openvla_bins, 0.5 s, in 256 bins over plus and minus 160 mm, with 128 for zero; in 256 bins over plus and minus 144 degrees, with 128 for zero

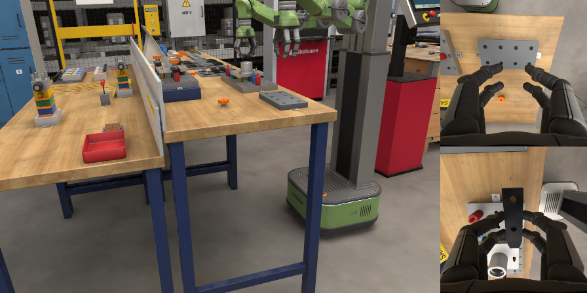R 134 -481 1815, 4 93 38, 96 -13 24, 23, tips 18 -19 145, 18 20 145, -18 20 145, -18 -19 145. L 242 -342 1265, 4 93 37, 27 35 -90, 36, tips 19 26 147, 18 -26 147, -18 -26 147, -18 26 147. Base. Camera 1225, -4 -93 -37

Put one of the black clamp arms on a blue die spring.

137 146 97 128 128 128 17 128 128 128 128 128 128 128 128 128 128 128 128 128 128 128 128 128 128 73 128 128 128 128 128 128 128 128 128 128 128 128 128 128 128
